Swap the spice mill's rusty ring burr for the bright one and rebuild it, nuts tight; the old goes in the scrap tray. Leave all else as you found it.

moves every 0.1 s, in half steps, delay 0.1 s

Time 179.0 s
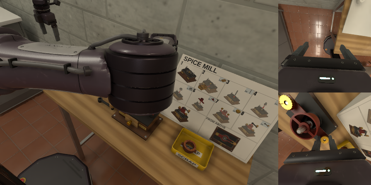C543 R520626362500600500598500518026e499529296 L385601464500600500580500440110e315513447

R498498498500614500500
R498498498500614500500
R498498498500614500500e502500508
R498498498500616500500
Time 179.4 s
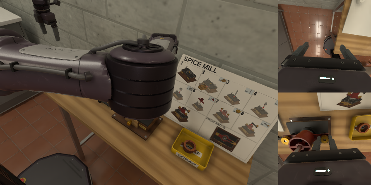C543 R520626362500600500576500436026e499532295 L385601464500600500580500440110e315513447

R498498498500616500500
R498498498500614500500
R498498498500614500500
R498498498502614500500e500500502
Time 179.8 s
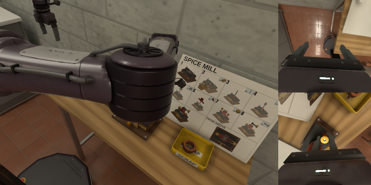C543 R520626362500600500487500401026e499533295 L385601464500600500580500440110e315513447

R498498498502614500500
R498498498500614500500
R498498498500614500500
R498498498500616500500
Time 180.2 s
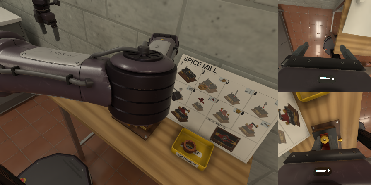C543 R520626362500600500422500437026e499534294 L385601464500600500580500440110e315513447

R498498498500616500500
R498498498500616500500e501500506
R498498498502614500500
R498498500502602500500
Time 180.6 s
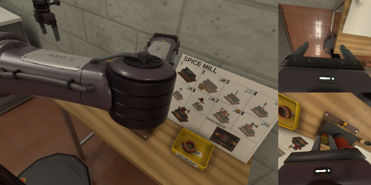C543 R520626362500600500405500531026e499535294 L385601464500600500580500440110e315513447

R498498498500588500500
R498498498500584500500
R498498500500584500500
R498498500500584500500e502498508
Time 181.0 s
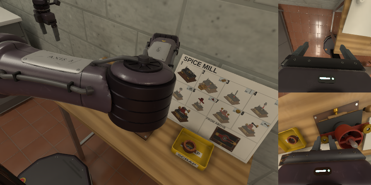C543 R520626362500600500445500584026e499537294 L385601464500600500580500440110e315513447

R498498498500578500500
R498498498500550500500
hold
hold
